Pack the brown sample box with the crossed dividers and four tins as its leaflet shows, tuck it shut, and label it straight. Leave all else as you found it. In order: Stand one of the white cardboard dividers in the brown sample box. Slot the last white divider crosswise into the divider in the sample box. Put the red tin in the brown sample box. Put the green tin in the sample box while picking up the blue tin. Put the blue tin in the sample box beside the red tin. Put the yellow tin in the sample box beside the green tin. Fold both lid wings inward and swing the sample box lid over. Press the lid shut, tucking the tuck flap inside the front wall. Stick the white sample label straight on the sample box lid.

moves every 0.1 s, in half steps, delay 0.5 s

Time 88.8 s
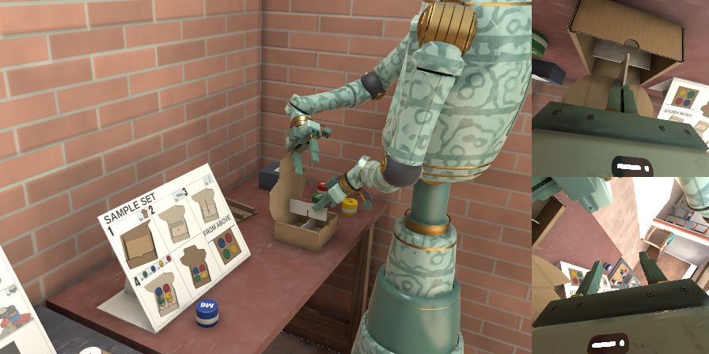C522 R531631591508559420556431454064e589587670 L540673612439571535450500413002e578605526

L500522500
L500520498
L500518496
L499526494
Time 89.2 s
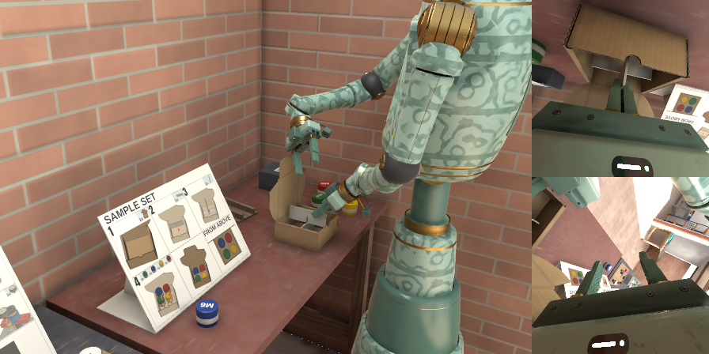C522 R531631591508559420556431454064e589587670 L540679613439571535450500413002e578605530

L496526498
L500522500
L502518498
L502514500
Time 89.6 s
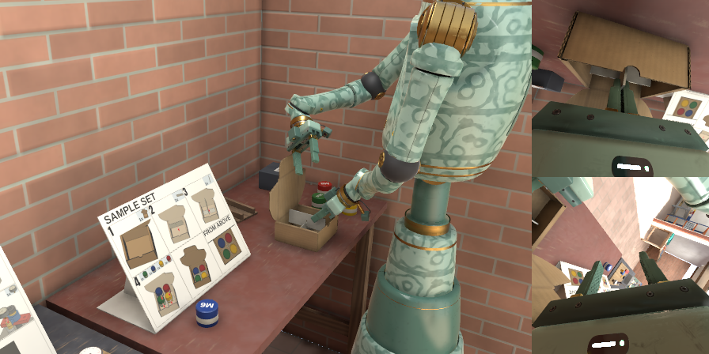C522 R531631591508560420556431454064e589587670 L539682613438570536450500413002e578605532

L502510500
hold
hold
hold
